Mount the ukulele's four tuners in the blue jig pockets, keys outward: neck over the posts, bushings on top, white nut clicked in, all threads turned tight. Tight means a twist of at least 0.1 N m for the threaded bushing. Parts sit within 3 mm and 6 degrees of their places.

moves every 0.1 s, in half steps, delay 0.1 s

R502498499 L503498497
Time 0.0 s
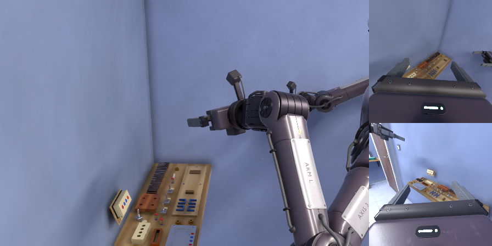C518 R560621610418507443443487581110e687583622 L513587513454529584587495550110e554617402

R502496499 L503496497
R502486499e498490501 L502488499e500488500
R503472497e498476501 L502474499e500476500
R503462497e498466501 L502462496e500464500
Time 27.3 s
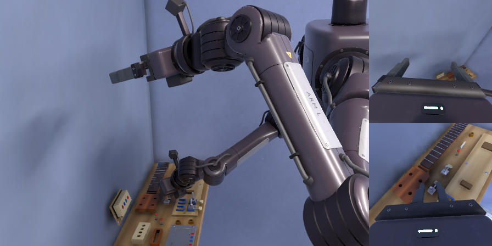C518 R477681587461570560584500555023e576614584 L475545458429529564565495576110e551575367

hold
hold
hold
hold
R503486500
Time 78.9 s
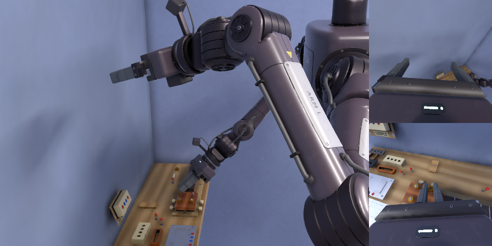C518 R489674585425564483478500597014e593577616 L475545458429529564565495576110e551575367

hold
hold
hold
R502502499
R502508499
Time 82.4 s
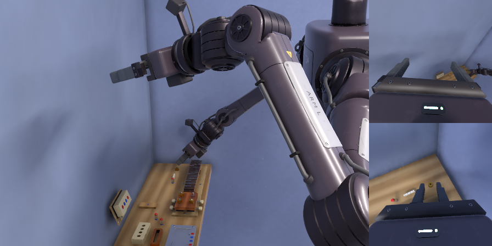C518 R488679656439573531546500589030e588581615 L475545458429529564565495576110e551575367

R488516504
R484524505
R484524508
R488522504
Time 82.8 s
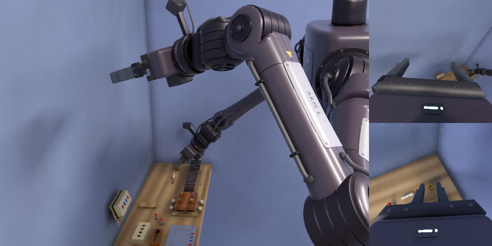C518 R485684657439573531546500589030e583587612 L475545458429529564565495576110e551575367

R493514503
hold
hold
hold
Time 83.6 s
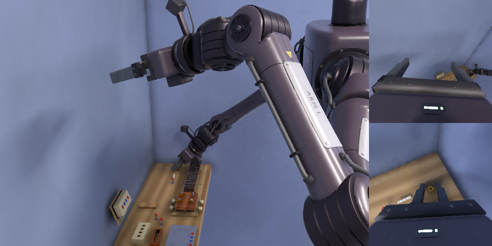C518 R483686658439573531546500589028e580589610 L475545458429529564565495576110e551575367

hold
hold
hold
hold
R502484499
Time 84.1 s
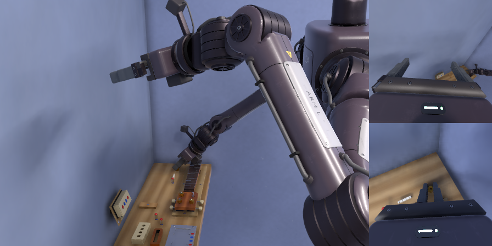C518 R483686658439573531546500589013e580589610 L475545458429529564565495576110e551575367

R502468496
R504456489500498500500
R510450477498494501500
R519460444498484501500
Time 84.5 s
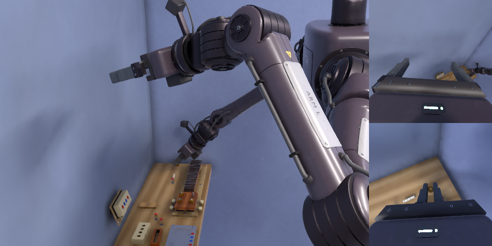C518 R484678656439573530544500590013e585582614 L475545458429529564565495576110e551575367

R525474410500474500500
R530482391500468500500
R532484384500464500500
R534488380500464500500
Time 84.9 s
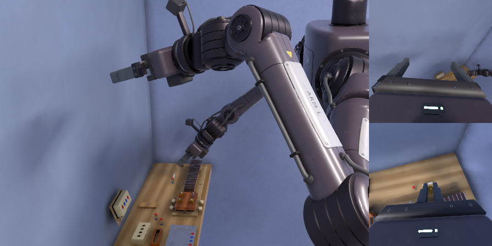C518 R490674634434573516523500597013e593572618 L475545458429529564565495576110e551575367

R534488380500464500500
R535488381500464500500
R534488383498466501500
R535488381498466501500
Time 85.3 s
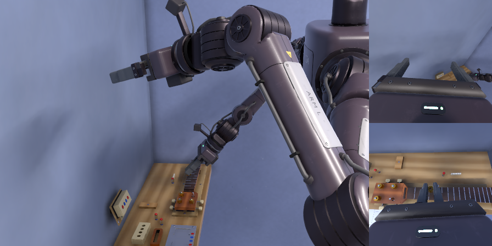C518 R497671608432573498497500600013e597565619 L475545458429529564565495576110e551575367

R536488386500466500500
R530490404500470500500
R524496424500478500500
R513508456500488500500
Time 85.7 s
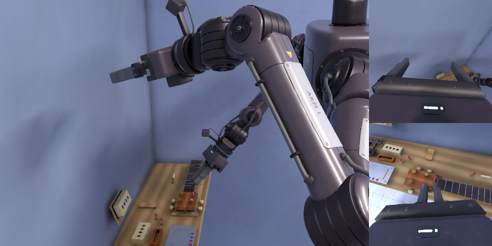C518 R504670587434573483475500597013e598564620 L475545458429529564565495576110e551575367

R506516482
R503512497498498501500
hold
hold
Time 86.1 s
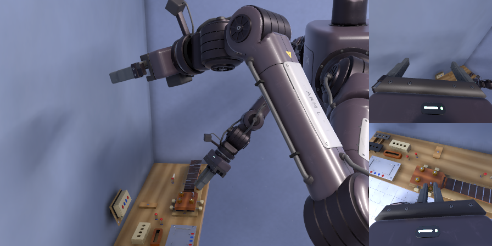C518 R504672585434573481473500596013e598566619 L475545458429529564565495576110e551575367

hold
R492500496502500499500
R482502494
R479502494
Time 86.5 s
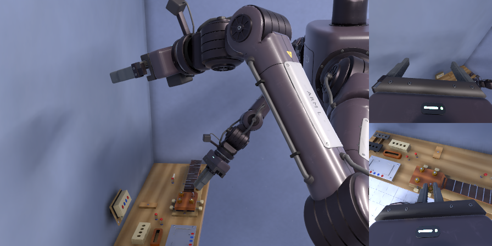C518 R502672584435573482473500596013e597568619 L475545458429529564565495576110e551575367

R482502494
R489502496
R495502497
R499504498
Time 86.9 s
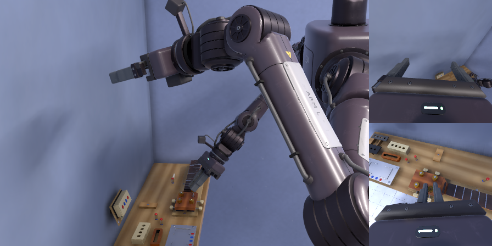C518 R499673583435574482473500596013e596570618 L475545458429529564565495576110e551575367

R502504499
R502506499
R502508499
hold
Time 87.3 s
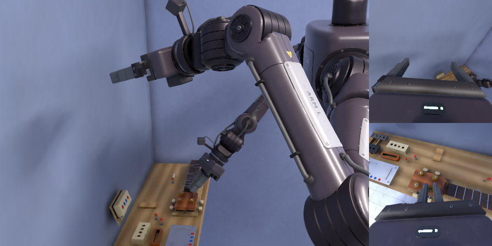C518 R499675583435573482473500596013e596572618 L475545458429529564565495576110e551575367

hold
hold
R503502500
R503508500
R502508499
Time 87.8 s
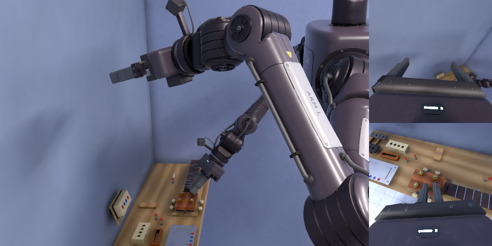C518 R499676583435573482473500596013e595573618 L475545458429529564565495576110e551575367

R502506499500502500512
hold
hold
hold
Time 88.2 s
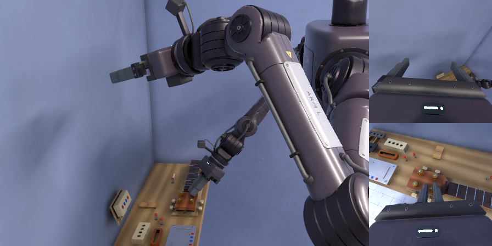C518 R499677583435574482474500596014e595573618 L475545458429529564565495576110e551575367

hold
hold
hold
R500486500
R499474506501500502503
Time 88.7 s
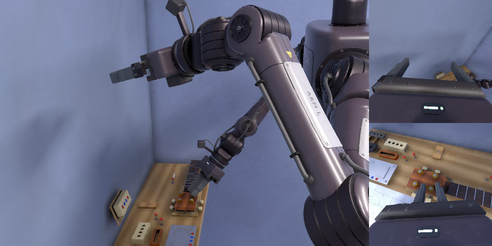C518 R499677583435574482474500596025e595573618 L475545458429529564565495576110e551575367

R494474531501506502500
R488480561500512500509
R480488593498518501500
R472494615500522503506
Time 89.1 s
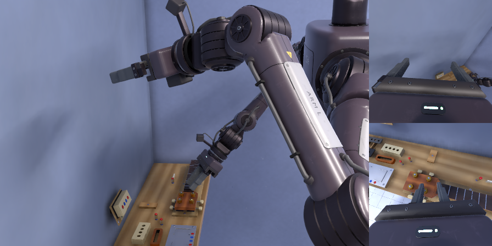C518 R497672593433573486480499598034e596569619 L475545458429529564565495576110e551575367

R471498624500524503500
R473498625500524503506
R474498624500524503500
R475498618501524502500
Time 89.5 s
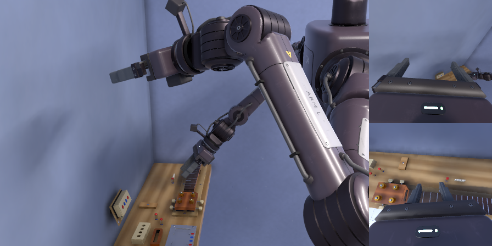C518 R490672620431572498497500600046e594571618 L475545458429529564565495576110e551575367

R480510593501520502500
R488524561501512502500
R494528531501506502500
R499524511501504502503
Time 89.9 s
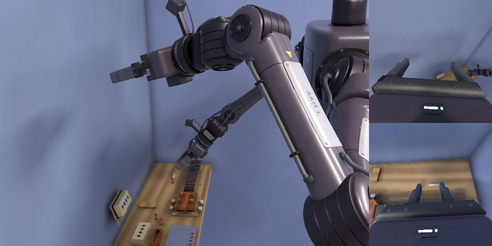C518 R486676638430571507510500600046e590578616 L475545458429529564565495576110e551575367

R502514499
hold
hold
hold
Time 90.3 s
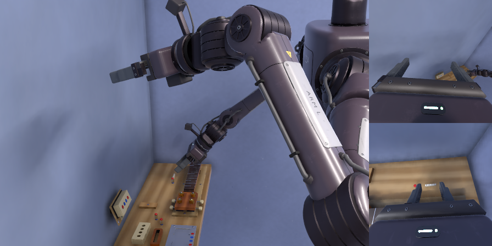C518 R486678639430571508511500599049e590580615 L475545458429529564565495576110e551575367

hold
hold
R497508500
R489518499
R483526498500498500500
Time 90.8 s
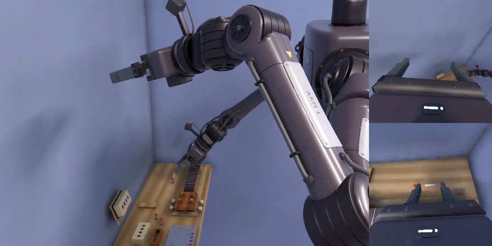C518 R485680639430571508511500599049e588582614 L475545458429529564565495576110e551575367

R482528499
R486522499
R489512499
R497504500
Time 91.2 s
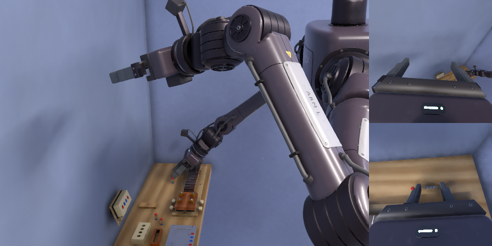C518 R481686639430571507510500600049e584587611 L475545458429529564565495576110e551575367

R502500499
hold
R502498499500500500460
R502498499500500500460
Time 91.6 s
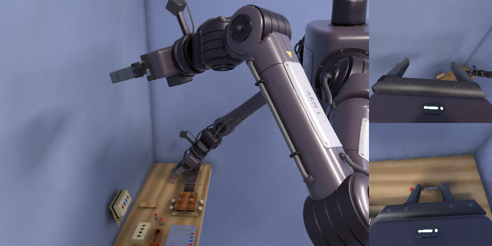C518 R481686639430571507510500600049e583588611 L475545458429529564565495576110e551575367

R500498497500500500460
hold
hold
R503496497500500500464
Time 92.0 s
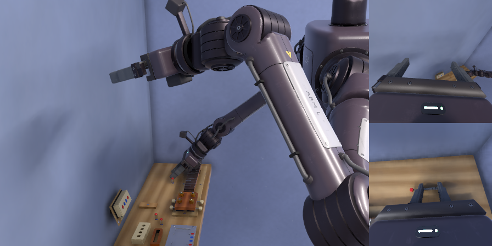C518 R480686639430571507510500600035e583588611 L475545458429529564565495576110e551575367

hold
R503498500
hold
hold
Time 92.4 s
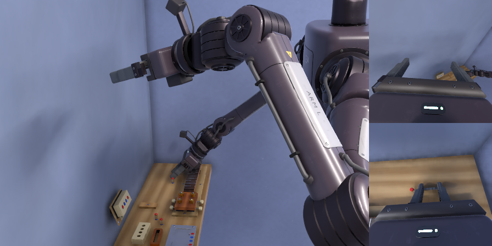C518 R481686639430571507510500600035e583587611 L475545458429529564565495576110e551575367

hold
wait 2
R502486499
R503472497
R503458495500496500500
